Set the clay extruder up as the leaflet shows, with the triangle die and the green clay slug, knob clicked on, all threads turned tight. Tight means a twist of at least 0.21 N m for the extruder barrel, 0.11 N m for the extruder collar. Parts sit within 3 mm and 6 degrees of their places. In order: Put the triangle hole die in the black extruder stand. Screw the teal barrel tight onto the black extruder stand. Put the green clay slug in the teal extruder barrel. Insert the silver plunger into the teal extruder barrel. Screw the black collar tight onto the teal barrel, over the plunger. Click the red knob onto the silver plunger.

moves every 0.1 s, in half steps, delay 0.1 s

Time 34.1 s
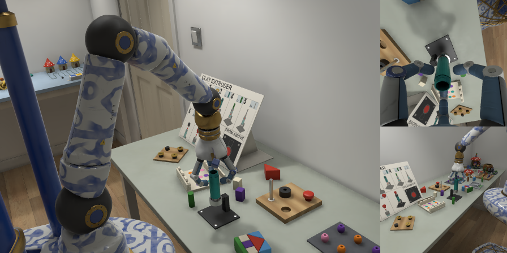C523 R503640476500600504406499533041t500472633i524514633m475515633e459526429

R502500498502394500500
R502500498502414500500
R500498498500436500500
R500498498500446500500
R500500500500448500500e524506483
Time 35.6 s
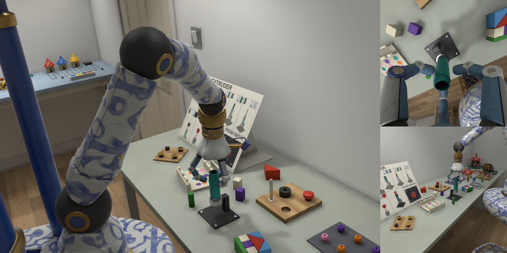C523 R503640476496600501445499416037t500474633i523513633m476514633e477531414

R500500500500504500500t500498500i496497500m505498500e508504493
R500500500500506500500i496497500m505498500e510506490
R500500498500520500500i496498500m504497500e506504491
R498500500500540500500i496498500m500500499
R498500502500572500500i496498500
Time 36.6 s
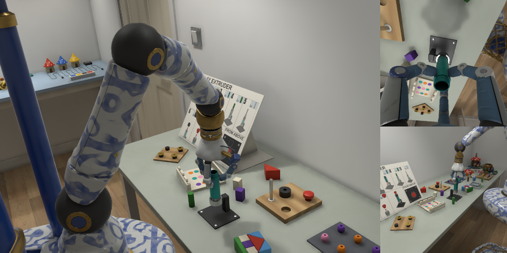C523 R503640476498600504400499494024t500478632i515508632m483511632e472529417

R499500504498610500500
R501500504498610500500t500514491
R502500502500608502500
R502500502500610502500i479490484
R504500503500610500500
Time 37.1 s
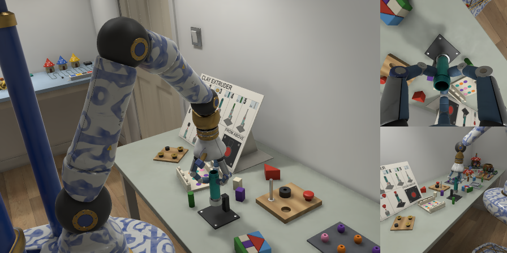C523 R503640477503600504434499576024t500478632i516508632m483511632e465527422

R504500503500610500500
R504500503500610500500
R506500501498610502500
R506500501500610502500
R506500499500608500500
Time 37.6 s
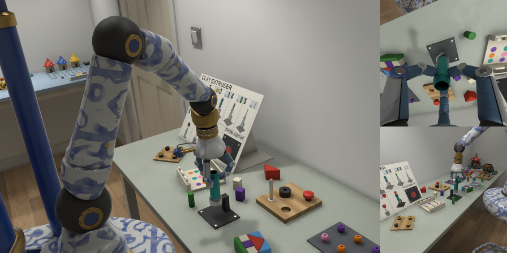C523 R503640477504600499540499592024t500478632i516508632m483511632e462527427

R505500497500608500500
R505500497500610500500
R505500497500610500500
R505500495500610500500
R503500495500610500500
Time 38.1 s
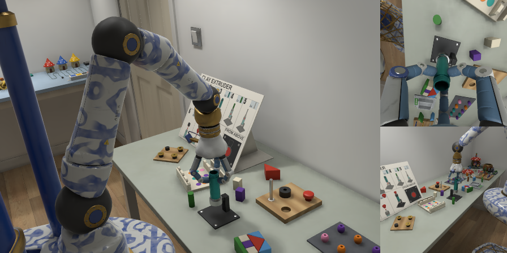C523 R504640477502600497599499515024t500477632i516507632m483511632e461528431

R503500495500610500500
R503500495500610500500
R501500494500610500500
R501500494500610500500
R499500494500608500500i480492484
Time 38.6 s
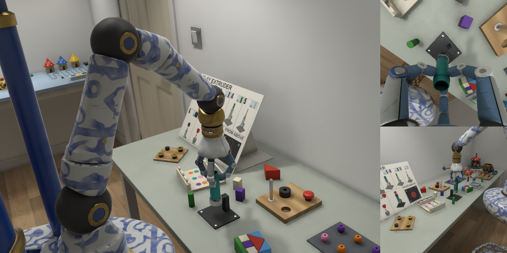C523 R504640476498600497572499430024t500477632i515507632m483510632e459528434

R499500496500608500500
R499500496498610500500
R499500496498610500500
R498500498500606500500
R498500498500586500500
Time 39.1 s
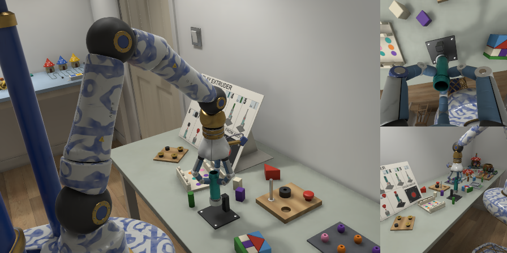C523 R504640476496600500469499405024t500477632i514508632m482510632e456528436

R498500498500564500500
R498500498498554500500e478502516
R498502498498552500500e453510547
R498502498498554500500i481491484m522489483e431522575
R500500498498556498500e422536592
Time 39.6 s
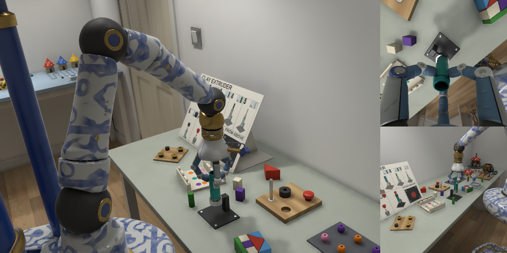C523 R503640476496600503418498443024t500477632i514508632m482510632e451528441

R500498498498538498500e441532567
R502498498
Ri482491485m521490484
hold
R500500500500500500500i481490484m523489483
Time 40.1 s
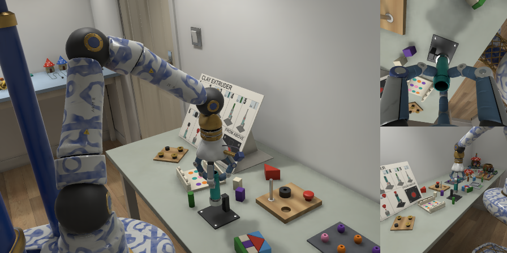C523 R503640476497600504406499467024t500478632i514508632m482511632e439534453

hold
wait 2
Ri482490485m522490484
R500500498t500507496i490495493m512495493
R502498498498496498500t500499500i499500500m501500500e492506509
Ri501500500m499500500
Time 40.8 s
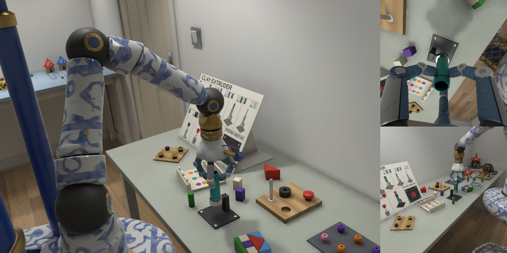C523 R503640476497600504406499467024t500478632i514508632m482511633e440534453

R500500498500494500500t500498500i502501500m499500500
R502500498500482500500t500498500i502501500m499501500
R502500498500464500500t500497500i503501500m498501500
R502500498500434500500t500495500i508505500m495503499
R502500498500406502500t500497500m495503499
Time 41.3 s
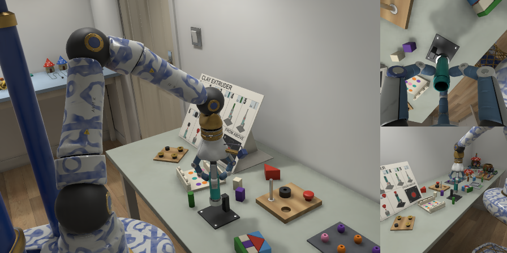C523 R503640476497600503415499448032t500474632i518510633m478512633e440534453

R502500500500392502500m497502499
R504500503500390500500i503501500
R504500503500390500500m501500500
R502498500500390500500
R502498502500390500500
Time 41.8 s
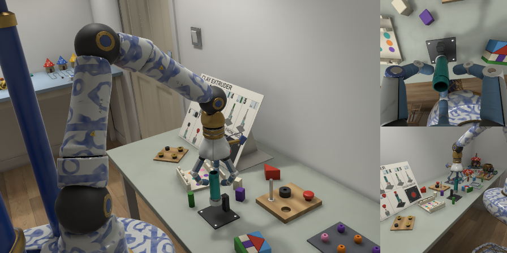C523 R504640476496600499497499400041t500472632i524514633m475515632e446531448

R501500504500390502500e512496490
R501500504500390502500
R500500502500390500500
R500500502500392500500
R499500504500390502500
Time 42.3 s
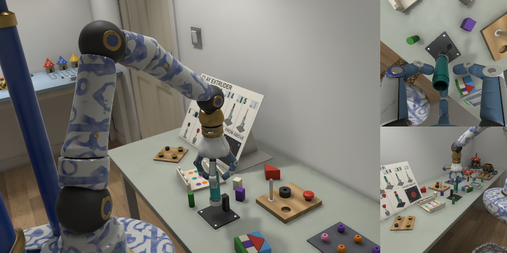C523 R504640477499600496578499438041t500472632i525514633m476515632e450530444

R499500504500390502500
R498498502500390500500
R496498501500390500500e503494484
R496500501500390502500
R496500501500390502500
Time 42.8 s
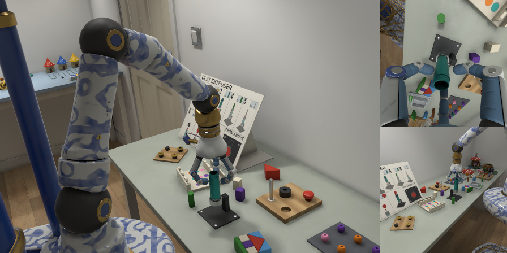C523 R504640477503600497590499544041t500472632i525514633m476515632e452528439

R498498500500390500500
R496500499500390500500
R496500499500390502500
R498500498500390502500
R499500496500390500500
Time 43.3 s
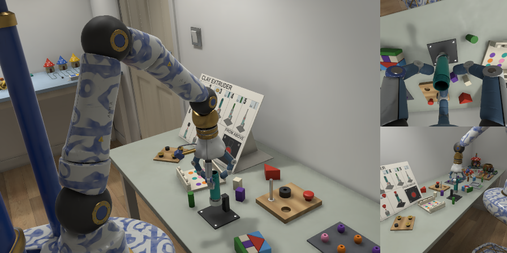C523 R503640477504600500509499600041t500472632i525514633m476515632e455527434

R497500495500390500500e505498487
R498498498500390500500
R498498498500390502500
R501500496500390502500
R501500496502390500500
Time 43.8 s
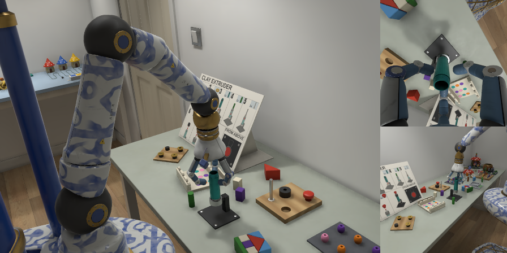C523 R502640477502600503426499568041t500472632i525514633m476515632e457526430

R501500496502390500500
R503500496500390500500
R502500498500394500500e513504497
R502500498500414500500
R502498498500434500500
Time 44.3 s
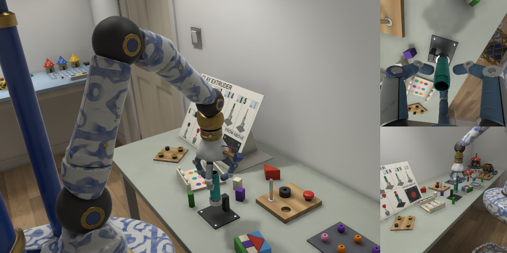C523 R503640476497600503406499466041t500472632i525514633m476515632e462527427

R502498498500446500500
R500500500500448500500e529506478
R500502500502446500500e562514450
R504500499502444500500e579524433
R504496501502462500500e558522449
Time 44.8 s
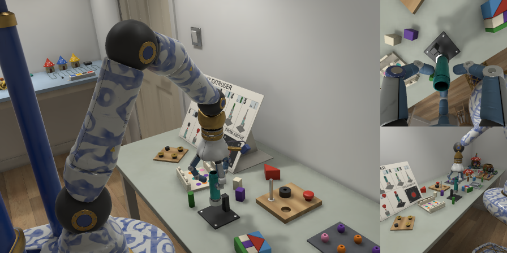C523 R503641475496600501436498423041t500472632i525514633m476515632e469529422

R501496504502486500500
R497498504
hold
Rt500502500i498499499m501499500
Rt500505500i495498499m504497500
R500500500500502500500i496498500e508504493
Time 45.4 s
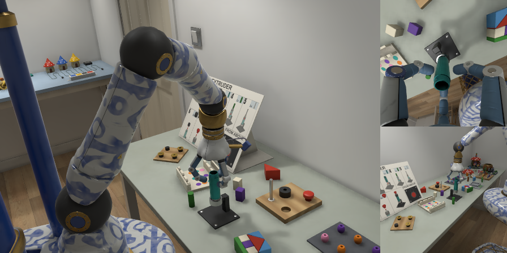C523 R504640476496600501446499416040t500472632i524514633m476514632e477531415

R500500500500504500500t500504500i496498500m504498500e510504490
Rt500503500i496498500m504498500e510504492
R500498500500502500500t500503500i496498500m504498500
R500498500500504500500t500498500i496498500m499500500e508504491
R500500498500518500500i496497500e508504489
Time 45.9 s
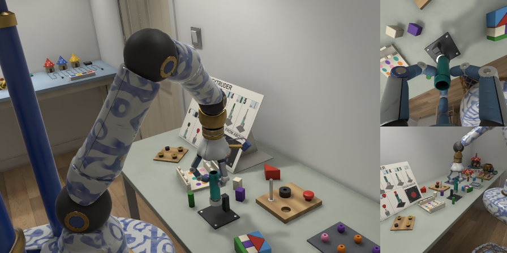C523 R504640476496600501444499417028t500478633i518511632m481511633e478532414

R498500498500536500500i496497500m499500500
R496500499500564500500t500501500i500499500
R496500501500592500500t500506498i494497496m508496496
R495500503500606502500t500512494i486493489m515491490
R497500504500608502500t500516490i480490483m520488484
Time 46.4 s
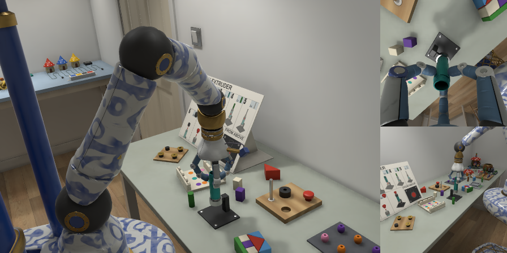C523 R503640476497600503413499451026t500477632i516508633m481512632e476531415

R497500504500608500500t500515491m518488486
R497498504500610500500
R497498504500610500500
R499500504500608502500
R499500504500608502500
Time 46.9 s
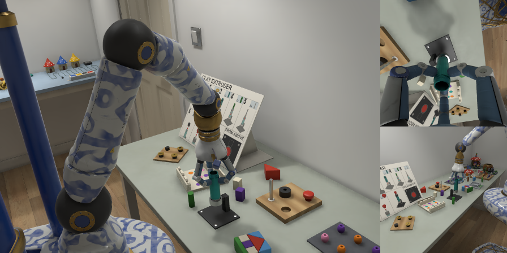C523 R503640476501600504412499548024t500478632i516507632m483511631e468527420

R499500504500608500500
R501500504500608500500
R501500504500608500500
R503500505500610500500
R503500505500610500500
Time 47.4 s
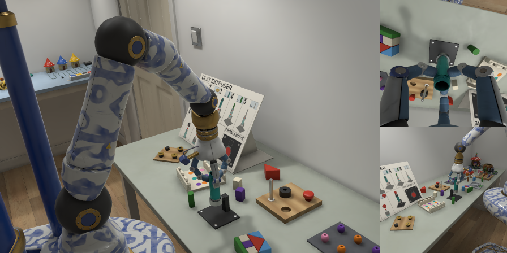C523 R503640477504600502484499599024t500478632i516507632m483511631e464527425

R504500503500608500500
R504500503500608500500
R504500501500610500500
R506500501500610500500
R506500499500608500500
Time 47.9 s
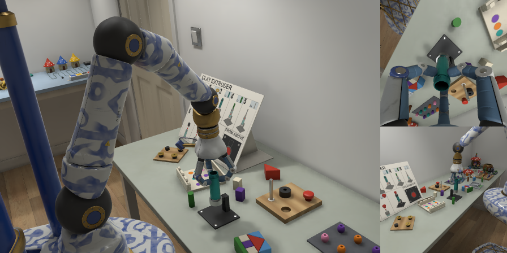C523 R503640477503600497581499558024t500478632i516507632m483511631e462527430

R504500499500608498500
R504500499500610498500
R505500497500610500500
R505500497500608500500
R503500496498608500500
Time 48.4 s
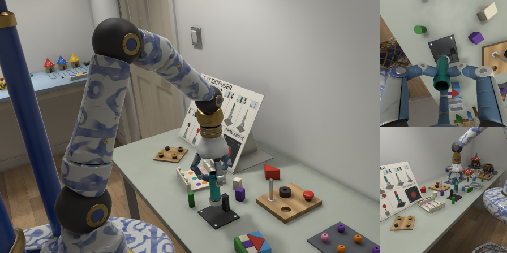C523 R504640477499600496592499462024t500478632i515507632m483511631e460528433

R503500496498610500500
R501500496500608500500
R501500496500586498500
R501500496498558500500t500515490m517488487
R501500496498544500500
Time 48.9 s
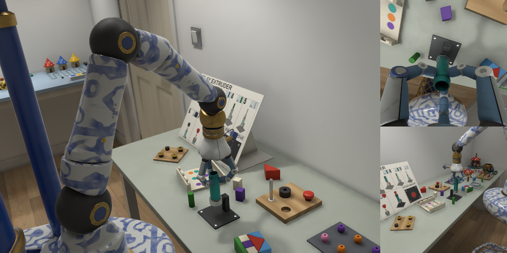C523 R504640476496600499523499403024t500478632i515507632m483511631e458528435

R501500496500540500500
R501500496500538500500
R501500496500538500500
R501500496500540500500
R501500496498540500500
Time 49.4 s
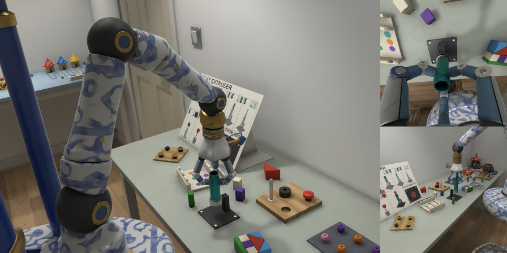C523 R504640476496600500485499401024t500478632i515507632m483511631e457528436

R500500498498540500500
R500500498500540500500
R501500496500538500500
R501500496500538500500
R501500496500540500500
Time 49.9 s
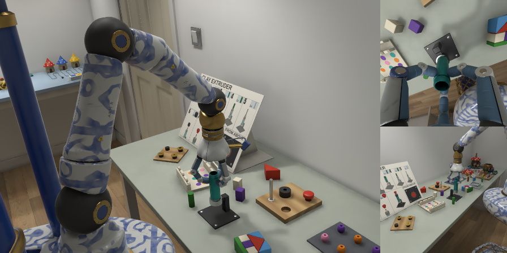C523 R503641476496600501450499414024t500478632i515507632m483511631e456528436

R500500498500540500500
R500498498500540500500
R501500496500540500500i480491485m516487488e479504520
R501500496500532500500e471506533
R500500498498522500500e473506529
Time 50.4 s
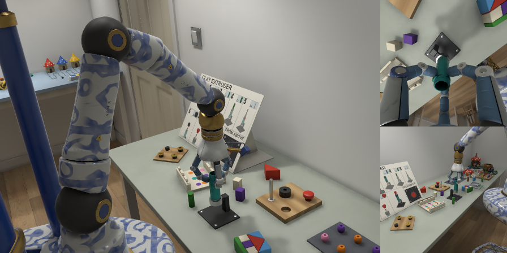C523 R503640476497600503422499437024t500478632i516506632m483512631e453528438

R501500496498516500500m515485487e481506523
R501500496500514500500e481508521
R501500496500514500500i478494484m514483487e481508521
R500500498500514500500e481508521
R500500498500514500500e481508521
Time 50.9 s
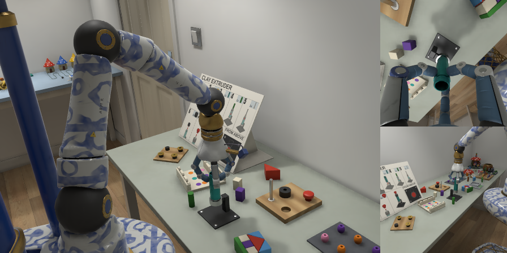C523 R503640476497600503413499450024t500478632i517505632m484514632e447530445

R500500498500514500500e481510523
R500500498498514500500i477496484m513481486e481510523
R500500498498516500500e481512523
R500500498500516500500i477498484m512479486e481512525
R500500498500514500500e479512524
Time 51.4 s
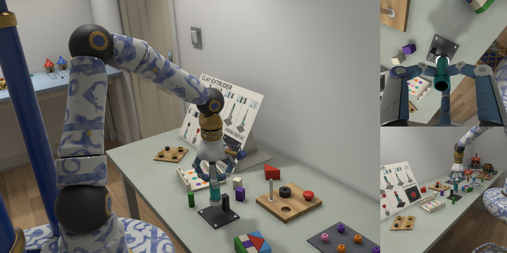C523 R503640476497600503409499459024t500478632i517504632m484515632e442532450

R500500500500510500500
R500500500500500500500i477500484m512477486
hold
hold
Rt501515489i477501484m512476485
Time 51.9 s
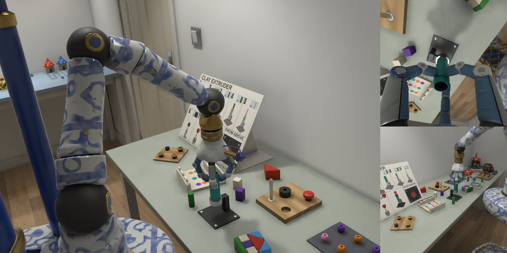C523 R503640476497600504407499464024t500478632i516503632m484515632e440533453

hold
Rt500513491i480498486m513481487
Rt500506496i491500495m506493496
Rt500499500i501500500m500500501
Ri501501500m499500500
Rt500498500i502501500m498501500
R500500500500500500500t500498500i502502500m497501500
Rt500495500i504503500m495502500
Rt500493500i508508500m493501500
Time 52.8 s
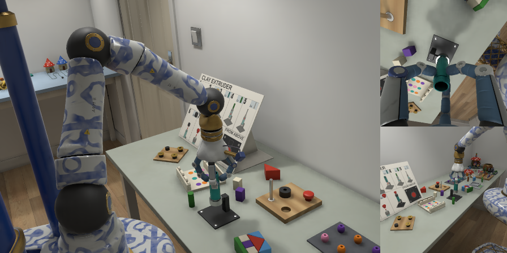C523 R503641476497600504407499464028t500476632i518504632m482516632e440534453

Rt500496500i507509500m495499500
Rm496498500
Rm498498500
Re494504507
Ri500501500
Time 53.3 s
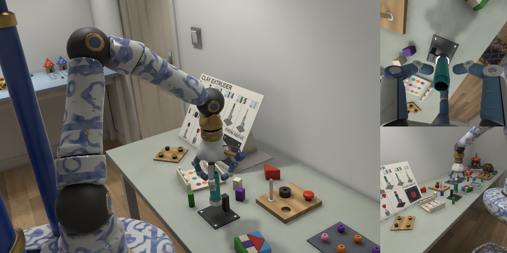C523 R503641476497600504407499464042t500471632i525513632m476516632e440534453

R500498500e492504509
hold
hold
hold
R500474498t500502500i499500500m501499500e484500501
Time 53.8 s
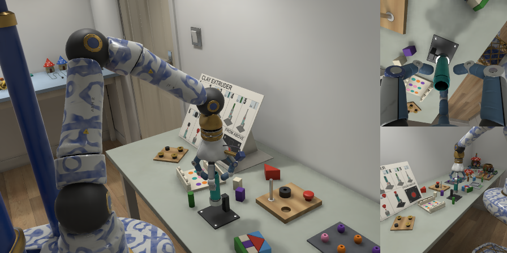C523 R503640476497600504407499464042t500471632i525514632m475515632e439534455

R500446500i498499499m502498499e467500501
R501420504500494500500t500507498i491495496m509494496e458504506
R504404509498488500500t500501500i499500500m501499500e457508509
R503398513498476498500t500506498i493496497m507496497e469502502
R503400515500468498500t500498501i503502502m497502502e485490485
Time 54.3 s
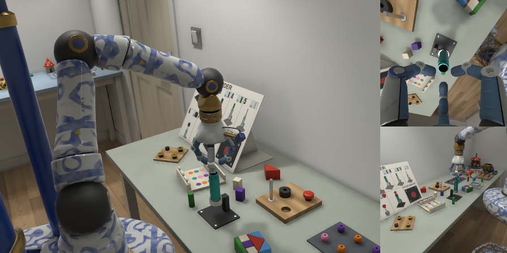C523 R503625477497600504408499460031t500476631i520511630m480511630e431535455

R503402515500464500500
R502404519498464500500i504502503
R499404526498462500500
R495414534500462500500
R485458544500464500500
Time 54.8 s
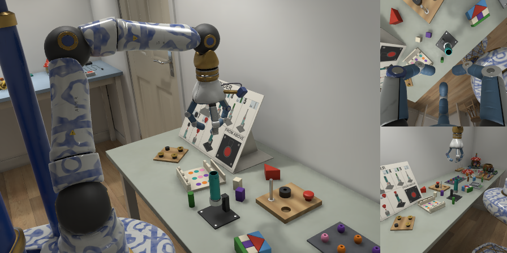C523 R504599482498600503425500433037t500474632i523513633m477513632e430531449

R474510554500464500500
R470554545498462500500
R472580527500462498500
R472592515500464498500
R473592511500464498500
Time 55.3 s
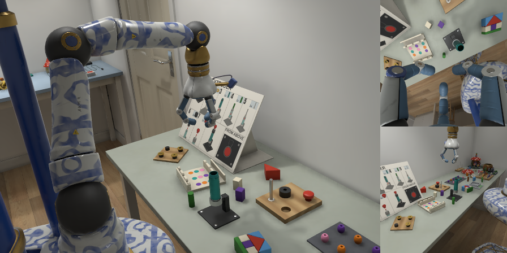C523 R498603492499600501452501412037t500474632i523513633m477513632e429532451

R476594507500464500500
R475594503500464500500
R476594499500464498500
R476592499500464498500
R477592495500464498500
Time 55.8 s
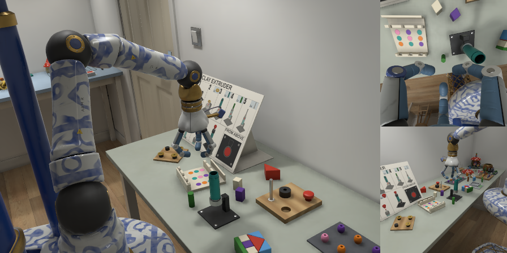C523 R491629494499600500484500401037t500474632i523513633m477513632e428535454

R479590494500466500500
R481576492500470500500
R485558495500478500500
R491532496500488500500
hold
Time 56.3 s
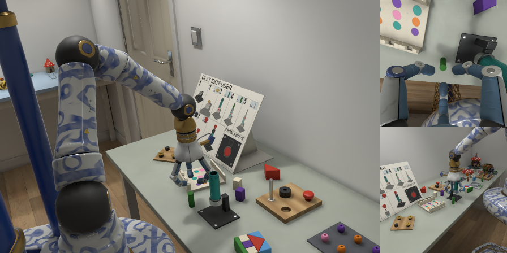C523 R486651493500600500513500401037t500474632i523513633m477513632e430539460

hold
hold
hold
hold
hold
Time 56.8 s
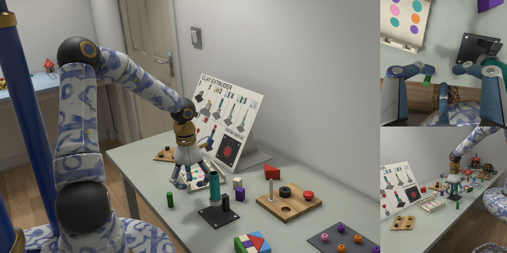C523 R485652493500600500515500401037t500474632i523513633m477513632e431539461

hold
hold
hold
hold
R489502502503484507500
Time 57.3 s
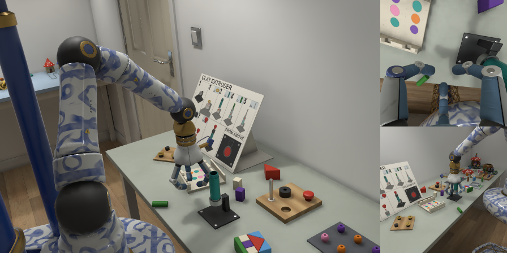C523 R485652493500600500515500401037t500474632i523513633m477513632e431539461

R481504502503470513500
R479504502503466515500
R479502504505466517500
R479502504507466518500
R479502502509468516500
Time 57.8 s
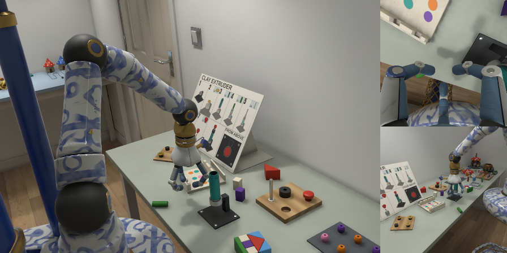C523 R481653494489599501537505407037t500474632i523513633m477513632e436538459

R477502501509468516500
R477500503509468516500
R479500504511466517500
R479502502511466517500
R479504502513468515500
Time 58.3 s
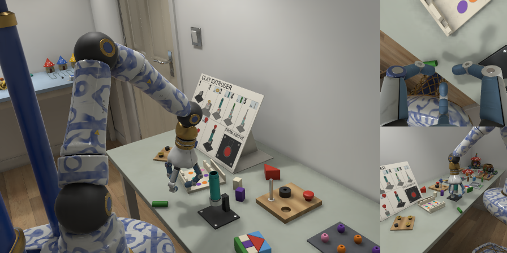C523 R475653494476597504560518422037t500474632i523513633m477513632e443537458

R477504503513470515500e518506504
R477504501513470515500e519508506
R479506502515468515500e523510507
R479508502517468516500
R479508502517470516500
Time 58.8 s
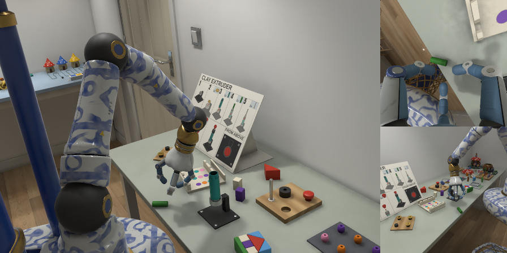C523 R468654495460592506578537449037t500474632i523513633m477513632e448538458

R481510502517472516500
R481512502519472516500
R481512502521472515500
R483512503520474512500
R489508502512484509500
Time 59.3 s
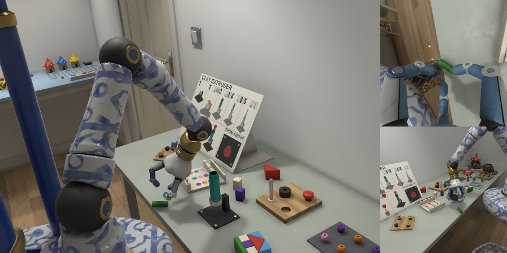C523 R463657496447585508581553476037t500474632i523513633m477513632e455542460

hold
hold
hold
hold
R495512493500498500500
R488526487
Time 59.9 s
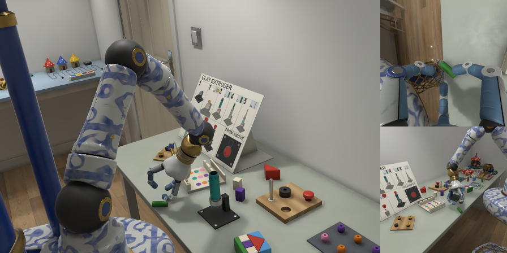C523 R461658496442581509580558488037t500474632i523513633m477513632e458543461

R491528492
R495524497
R498520498
R500518498
R500516500
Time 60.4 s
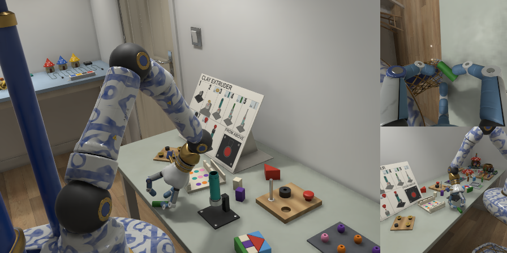C523 R459664495442581508580558489037t500474632i523513633m477513632e459546463

R500516500
R500516500
R500514500e498512512
R500508500e496508509
Re499502504
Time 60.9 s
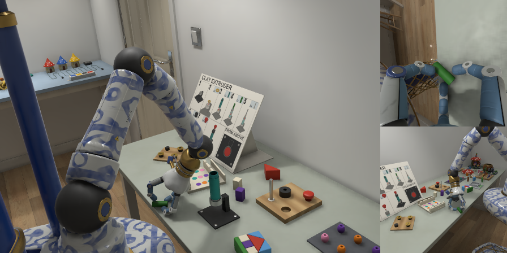C523 R459668495442581509580558489037t500474632i523512632m477513632e460549465

Ri500502501m500501501
R498504500
hold
R498500500i500503501
Rm500502502
R498500500
Ri500503501
R500500500m499502501
hold
Rt500503500i498500500m502499500
